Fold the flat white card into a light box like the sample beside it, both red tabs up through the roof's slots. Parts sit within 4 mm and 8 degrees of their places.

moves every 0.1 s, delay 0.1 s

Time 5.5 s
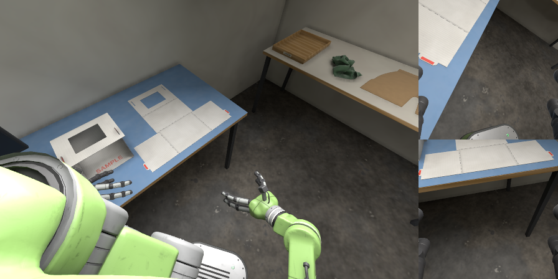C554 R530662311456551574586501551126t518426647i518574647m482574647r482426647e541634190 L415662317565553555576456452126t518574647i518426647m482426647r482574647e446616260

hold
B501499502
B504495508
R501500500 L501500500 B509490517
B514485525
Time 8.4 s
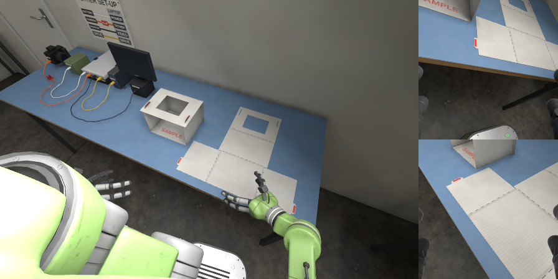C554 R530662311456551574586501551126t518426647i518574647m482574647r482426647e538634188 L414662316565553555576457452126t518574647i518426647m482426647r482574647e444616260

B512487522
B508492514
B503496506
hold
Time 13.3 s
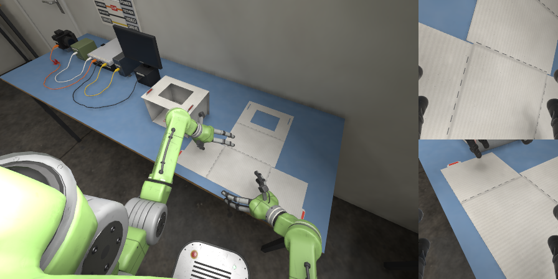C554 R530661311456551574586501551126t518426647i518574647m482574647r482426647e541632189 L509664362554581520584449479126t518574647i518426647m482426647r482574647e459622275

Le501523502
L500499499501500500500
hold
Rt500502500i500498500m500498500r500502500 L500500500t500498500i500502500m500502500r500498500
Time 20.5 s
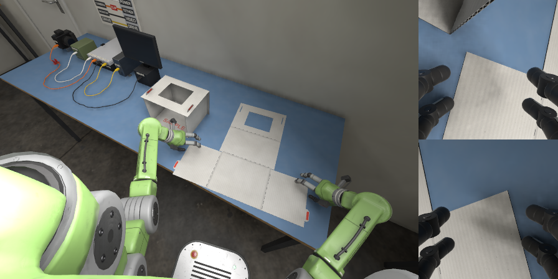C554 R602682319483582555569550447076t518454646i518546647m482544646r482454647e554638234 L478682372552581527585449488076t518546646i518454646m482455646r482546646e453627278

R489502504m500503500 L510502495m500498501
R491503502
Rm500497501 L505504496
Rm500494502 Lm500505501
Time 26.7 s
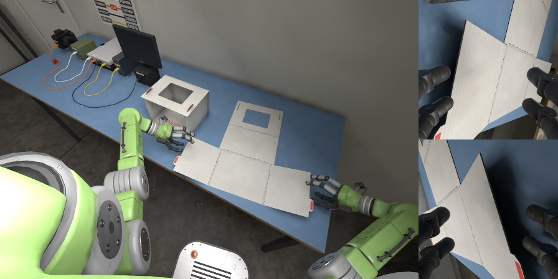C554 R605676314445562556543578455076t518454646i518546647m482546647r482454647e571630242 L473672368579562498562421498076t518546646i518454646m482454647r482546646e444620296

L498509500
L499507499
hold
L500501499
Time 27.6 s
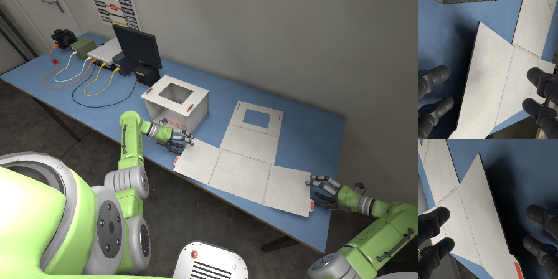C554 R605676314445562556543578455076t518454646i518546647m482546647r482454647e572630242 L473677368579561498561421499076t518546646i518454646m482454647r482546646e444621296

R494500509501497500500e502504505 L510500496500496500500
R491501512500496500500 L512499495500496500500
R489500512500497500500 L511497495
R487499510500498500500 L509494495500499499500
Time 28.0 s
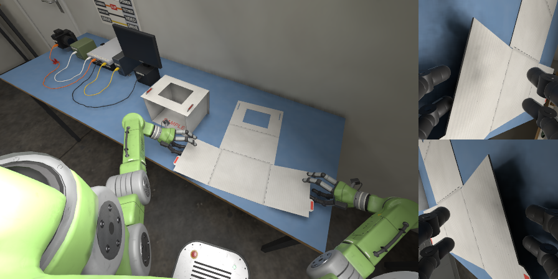C554 R602677318443562554544579457076t518454646i518546647m482546647r482454647e572631244 L476676367579562502562421502076t518546646i518454646m482454647r482546646e446621292

R489495506 L507488496
R491490503 L506484497
R493484501 L507479497500500500500
R494478501 L508476496500500501500
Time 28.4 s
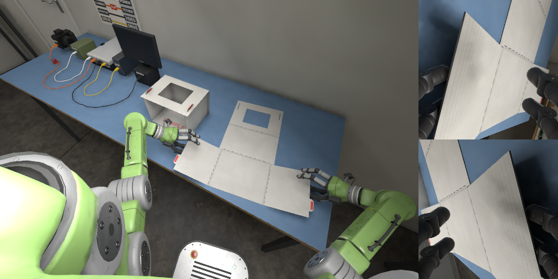C554 R597675321442562553545578457076t518454646i518546647m482546647r482454647e570630244 L480672365579561502561421502076t518546646i518454646m482454647r482546646e447621289

R491474503500499500500 L511474495
R487471504499499499500 L514473494500500502500
R484470506499500499500 L517474493
R481471507498500498500 L519475492500501502500
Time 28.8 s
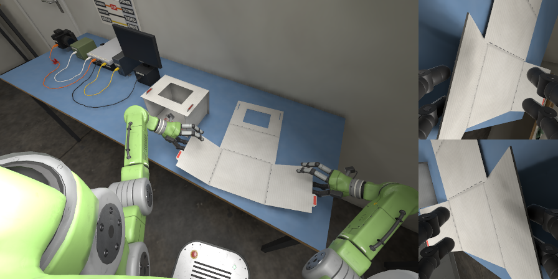C554 R593664323443563552546578457076t518454646i518546647m482546647r482454647e567627243 L485661364577563503563423502076t518546646i518454646m482453647r482546646e449617286

R478473508 L521477492500501502500
R475476509499500499500 L523479492499500502500
R473479509498500499500 L525482491499500502500
R472481510498499498500m500498499 L526484490500500502500m500502499
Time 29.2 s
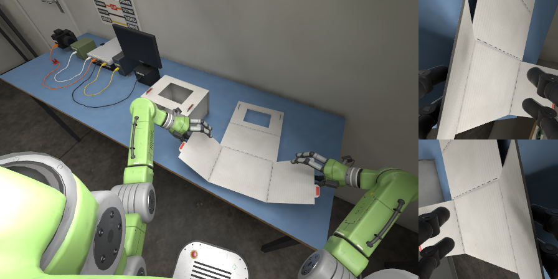C554 R584653326445566551548575455076t518454646i518546647m482547647r482454647e563624242 L494652361575566503566425503076t518546646i518454646m482453647r482546646e453614282

R471484510499499498500 L526486489500500502500
R471488510499500499500 L525489490
R478492507499500499500 L519493492500501501500m500502500
R485495505 L513495495
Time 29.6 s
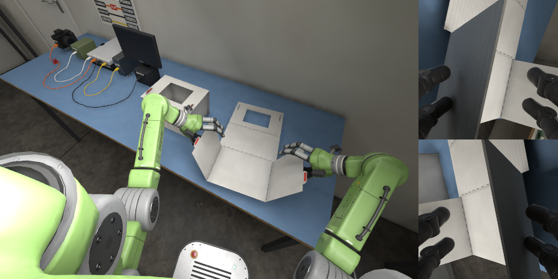C554 R572646331447569549551572453076t518454646i518546647m482546646r482454647e559622242 L505646357573569503569427503076t518546646i518454646m482454646r482546646e456613278

R492497502m500498501 L507497497
Lm500502501
hold
hold
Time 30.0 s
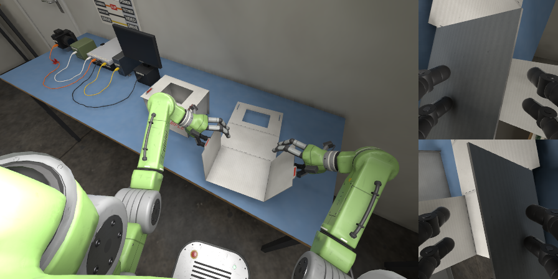C554 R568645332447570548551572453076t518454646i518546647m482546647r482454647e558622242 L509645355572569502569428502076t518546646i518454646m482454646r482546646e457612278

R498503498 L499504498
R497507498e499501499 L499508497e500507499
R495512497500501500500e499499499 L498512497e500512499
R493515496e497499496 L498514496e500511498
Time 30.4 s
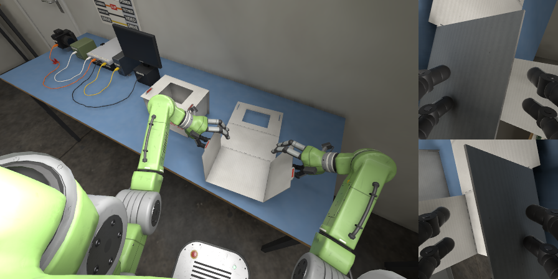C554 R568647332447570548551572453076t518454646i518546647m482546647r482454647e558622241 L508647355572569502569428502076t518546646i518454646m482454647r482546646e457613277

R493516495m500499500 L499515495500501500500
R493514496 L499514495
R494512497500501500500 L499513496
R496511497 L499510497
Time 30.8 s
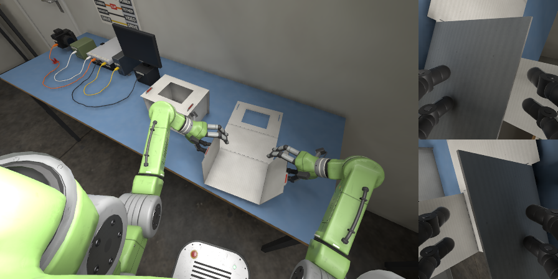C554 R565653331447570549551572452076t518454646i518546647m482546647r482454647e555623238 L508653353572569501569428502076t518546646i518454646m482454647r482546646e457616276

R497508497 L499508497
R497505498 L499505498
R498503498 L500503499
hold
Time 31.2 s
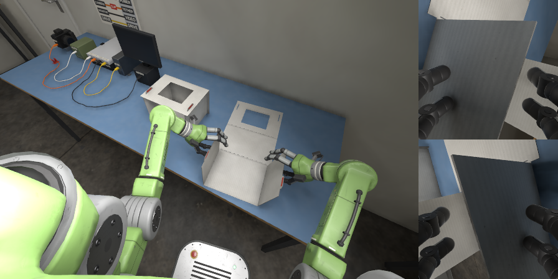C554 R563657330447570549551572452076t518454646i518546647m482546647r482454647e554624236 L507656353572569501569428502076t518546646i518454646m482454647r482546646e456618275

hold
hold
R504501497501501501500 L494500502500501499500t500494500i500505500m500500499r500495500
R509504494502501501500 L487501505500502497500t500490500m500499500
R515507491503501502500 L481504507500501496500t500495500i500505500m500499500r500495500
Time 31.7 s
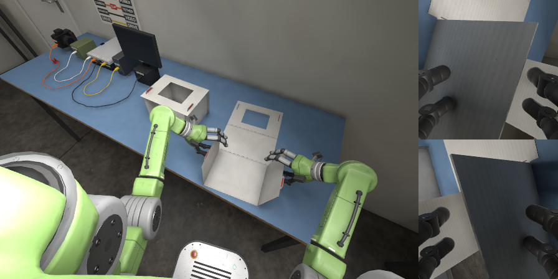C554 R564657330447569549550572452076t518454646i518546647m482546647r482454647e554624236 L507657353572569501569427501074t518545646i518455646m482455647r482545646e456618276

R519510490503501504500 L476507509500501495500t500495500i500505500r500495500
R521513489504501504500 L474510510500500494500i500505500r500495500
R520515489504501504500 L474514509500500494500t500499500i500502500m500502500r500498500
R519517490504500504500m500501500 L476516507500500495500t500491499i500514499m500516499r500486499
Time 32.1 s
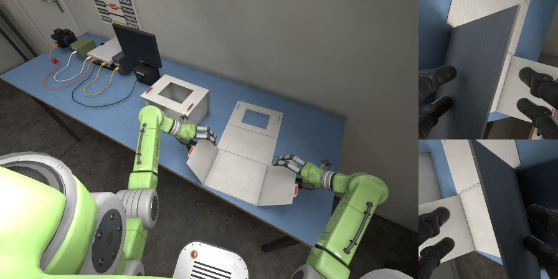C554 R572661326445564553546577455076t518454646i518546647m482546647r482454647e555626236 L497660357578563499563422500060t518537646i518461646m482453647r482539646e453618281

R518517491503500504500 L477515507501500496500t500480496i500527494m500531495r500473494
R522510489502500502500 L473505509501499497500t500473492i500537488m500540490r500463488
R528500488 L469493511t500508501i500491501m500497501r500509501
R533489486499500499500 L467481513500500503500t500517504i500479505r500521505
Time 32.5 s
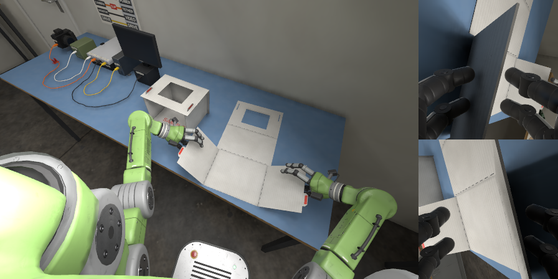C554 R581667322442558556541581459076t518454646i518546647m482546647r482454647e558627237 L486665361582557500557418500018t518519643i518485642m482480643r482515642e449619286

R534479486497500497500 L470473512500500506500t500520505
R524471491495500495500 L485466506500500508500t500507501
R511467498494500494500 L502464498500501508500e505486499
R498469511496500491500 L520472487500503507500
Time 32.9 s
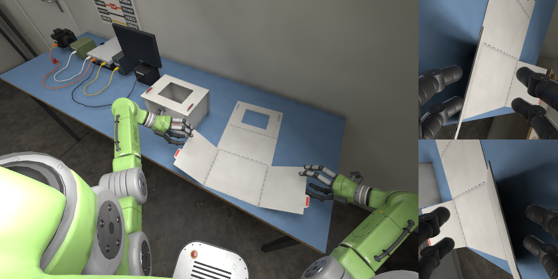C554 R594660317444563554544578456076t518454646i518546647m482546647r482454647e565622240 L475654366578563500563422500054t518536647i518465647m482465647r482535647e446612291

R490477524497499489500 L532482479500505506500
R488489538499499487500e500497507 L539492473500507504500e516504482
R491497547501499485500e500497508 L542498471500508503500e515510482
R492501550501498484500e500497509 L542503470500509503500e513509482
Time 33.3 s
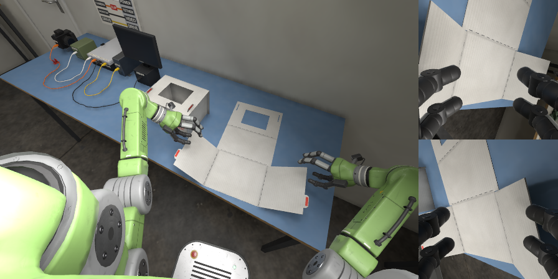C554 R592651327454573551556568453076t518454646i518546647m482546647r482454647e564619244 L487647359571570496570428495056t518536647i518464647m482464647r482536647e451611285

R492501551501498483500 L540506470500509502500
R491502551502499483500 L536518474500508502500
R491501550503499484500 L531531478500507502500
R491501550502499484500 L527538480500507501500
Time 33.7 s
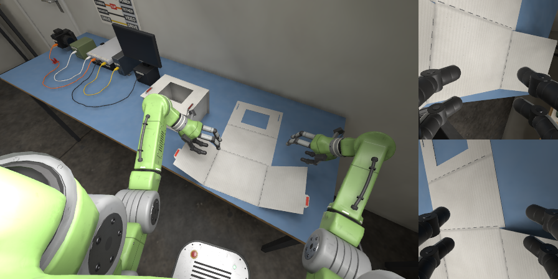C554 R588652349471582550572553455076t518454646i518546647m482546647r482454647e565617254 L503650346567573488572432487056t518536647i518464647m482464647r482536647e456614277

R491502551502499483500 L525541482500506501500
R491503551503499483500 L520540486500504501500
R492505549503499483500 L513538490500503501500
R494513545502499483500 L506532494
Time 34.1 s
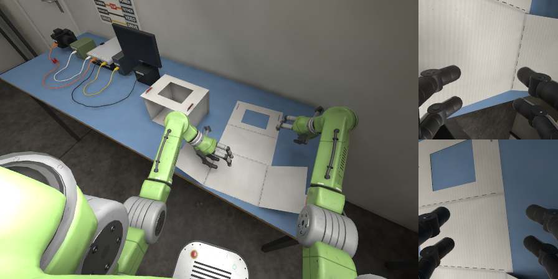C554 R585653371490585551584535458076t518454646i518546647m482546647r482454647e565615268 L514667339564575482572434481056t518536647i518464647m482464647r482536647e459621274

R496522541502499483500 L501526498
R499530538503499483500 L499519499
R500533536503499483500 L499513499
R501535532502499485500 L500508499
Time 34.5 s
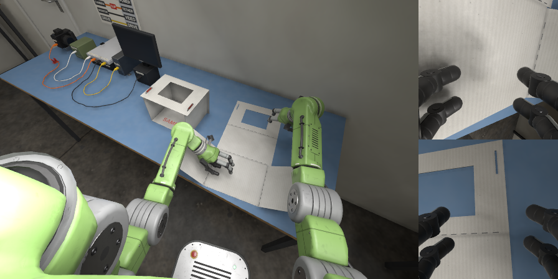C554 R585662390509584553591515460076t518454646i518546647m482546647r482454647e562614282 L516679337563575481572434480056t518536647i518464647m482464647r482536647e459625274

R502534527502499488500 L500505498
R503533517
R505530508502500497500
R505524503
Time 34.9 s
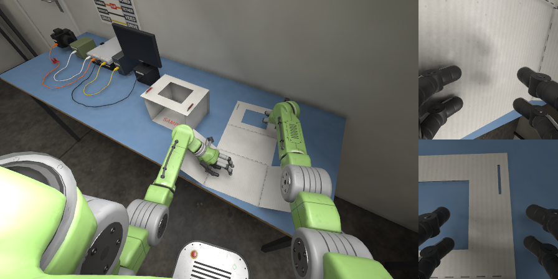C554 R586676403522581554592500462076t518454646i518546647m482546647r482454647e560611293 L516682337563575481572434480055t518536647i518465646m482465646r482536647e459626274

R503518500 Li500498500
R502512498
R501507498
Lm500498500
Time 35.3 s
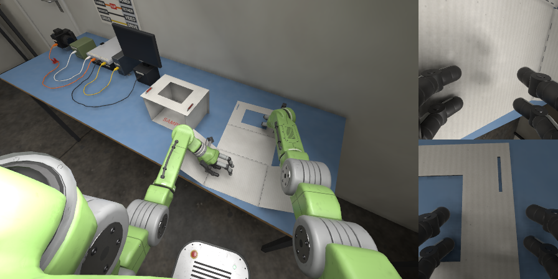C554 R587684404523580555592500462076t518454646i518546647m482546647r482454647e561611296 L516682337563575482572434480055t518536647i518465646m482465646r482536647e459626274

Li500498501
Rm500499500
hold
Rt500503500i500498500m500497500r500503500 Li500497500
R500504497t500509500i500492500m500492500r500509500 L501501500
R500503497t500512500i500488500m500488500r500512500 L501502500m500498500
